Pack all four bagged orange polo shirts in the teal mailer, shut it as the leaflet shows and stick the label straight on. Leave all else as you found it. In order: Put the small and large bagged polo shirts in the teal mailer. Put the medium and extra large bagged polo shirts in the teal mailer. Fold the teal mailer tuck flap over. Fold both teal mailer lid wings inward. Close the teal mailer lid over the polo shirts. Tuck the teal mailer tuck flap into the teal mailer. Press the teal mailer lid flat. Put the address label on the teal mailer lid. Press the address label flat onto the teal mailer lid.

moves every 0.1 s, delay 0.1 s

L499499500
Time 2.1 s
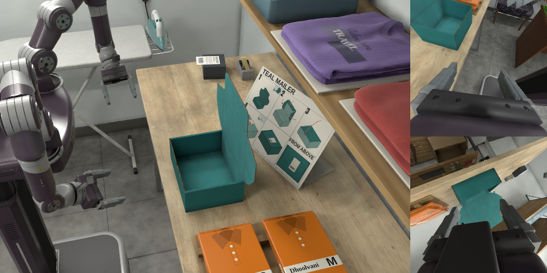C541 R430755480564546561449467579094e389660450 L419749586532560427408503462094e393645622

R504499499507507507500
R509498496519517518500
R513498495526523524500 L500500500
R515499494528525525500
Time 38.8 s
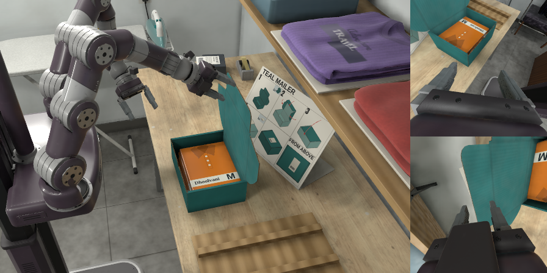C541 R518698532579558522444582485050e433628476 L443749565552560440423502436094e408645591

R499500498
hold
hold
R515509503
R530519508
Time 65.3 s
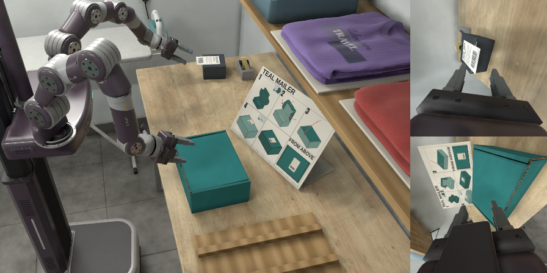C541 R486744510568558545457581460055e432644488 L479774709585552506449586496055e405693665

L508504499500500499500
L517509500500500497500
L518509501500500497500
L516505500
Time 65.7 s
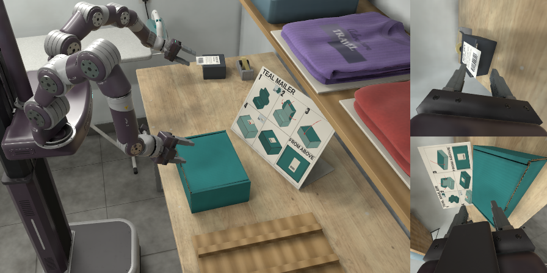C541 R486745510568558545457581460055e432644488 L484777709587550506451587496055e407697665

L513502499
L511500499
L511499500
L510499500
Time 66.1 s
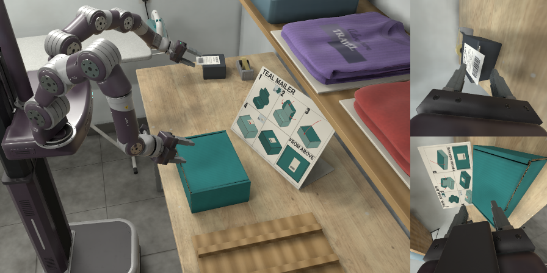C541 R486745510568558545457581460055e432644488 L491779709587549506451587496055e410702664

L505499500
L501499499
hold
hold
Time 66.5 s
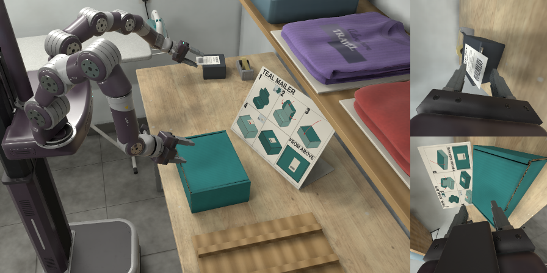C541 R486745510568558545457581460055e432644488 L493779709587549506451587496055e412704664

hold
hold
L498499500
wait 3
R499499499500500500460 L499499499500500499460
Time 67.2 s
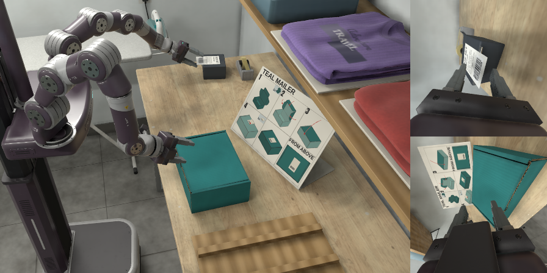C541 R486745510568558545457581460055e432644488 L493779709587549506451587496055e412704664

R499499499500500500460 L499499499500500499460
R499499499500500500460 L499498499500500500460
R499500499500500500478 L499498500500500500484
L499502499500500501500
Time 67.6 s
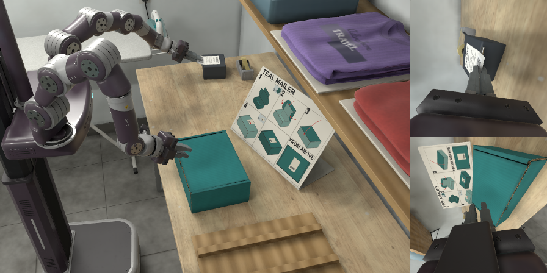C541 R486744509568558545457581460000e432644488 L493777709588547506453588497001e411704664

L497509499
R506501503500495500500 L498504499
R515505504501487500500 L499495499
R521509503502481501500 L501483500500501504500
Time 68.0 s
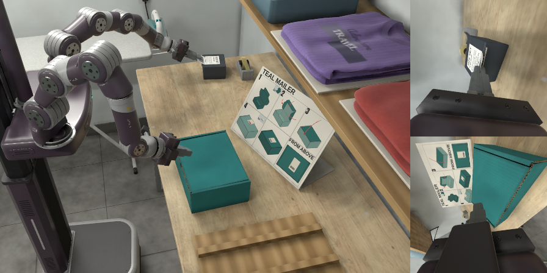C541 R488745510565558549460581458000e433645487 L493776709588547506453588497000e412704664

R522510501502479501500 L503468500500501504500
R521510499502480501500 L503460497500500503500
R521509499501480501500 L503456494500500503500
R522509500501479501500 L502455485
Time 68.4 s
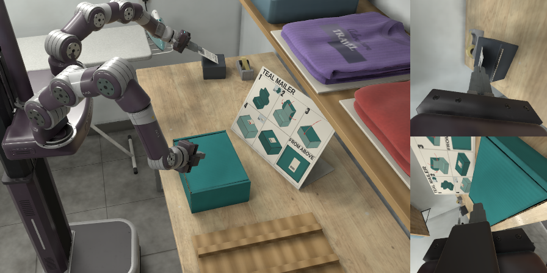C541 R499750511546557568473582449000e441654483 L494763709586551506449586497000e412691663

R522510500501480501500 L502457470499499501500
R521511500501480501500 L502464455499498500500
R522511499501480501500 L501473445499498500500
R519509499500483501500 L500482447499498500500
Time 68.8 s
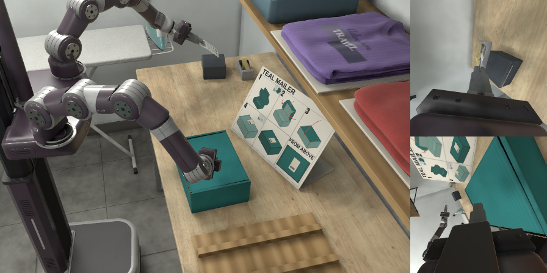C541 R509755511520557580488582444000e450670481 L496747695585552508448585495000e412670654

R515507500500486500500 L500490457
R513505501501489500500 L500495465499500500500
R511505501501490500500 L500497467499500500500
R506503501500494500500 L500497457500499500500
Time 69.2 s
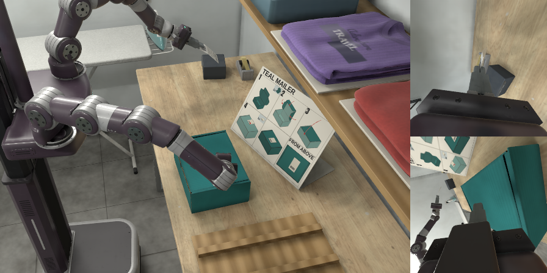C541 R517759511500557582500582443000e456699482 L496742675585552510448585493000e412659640

Re500517503 L501497445500499500500e496494464
R499498500501500499500 L500498439500499500500
L500499438499499499500
L501501439499498499500
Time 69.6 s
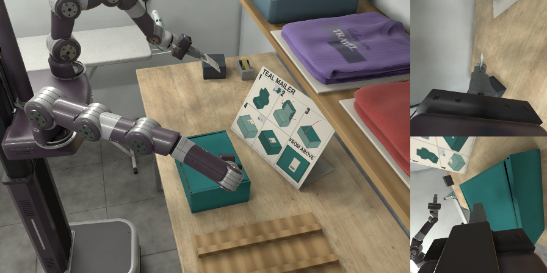C541 R517759511498557582501582443000e456704483 L497742653584552512449585492000e411656628

L502502440
L501502440500499500500
L501500440500499500500
L500500440499499500500
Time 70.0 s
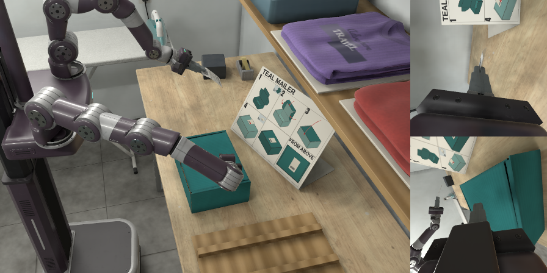C541 R518759511499557582501582443000e456704483 L498743626584552515449586491000e411655612

L500501440499499499500
L501500440500498499500
R498499501 L501500441
L500500441499499500500
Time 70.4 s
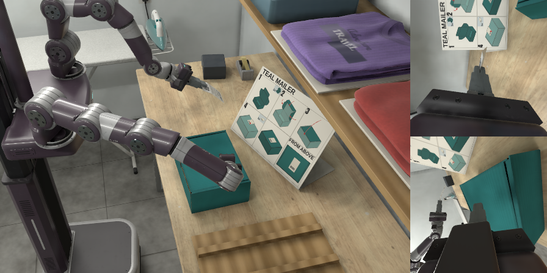C541 R517759511499557582501582443000e456704483 L499743599584551517450586490000e412655597

L500500441499498499500
L500501441
L500502441500499500500
L501502441500499500500
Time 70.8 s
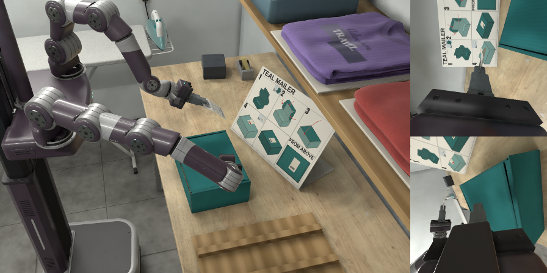C541 R517759511499557582501582443000e456704483 L500744572584551520451586488000e414657580

L500502441499499499500
L500503442499498499500
L500504442
L500505441500499500500
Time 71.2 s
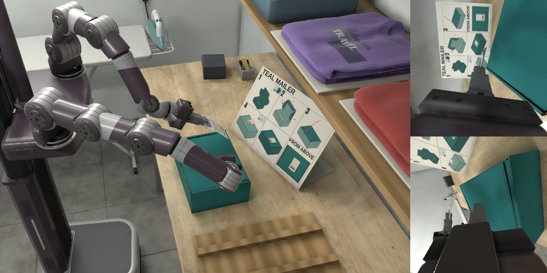C541 R518759511499557582501582443000e456704483 L501746545584550522451586487000e416663564

L500505443500499499500
L500504463
L500501488
L500498501
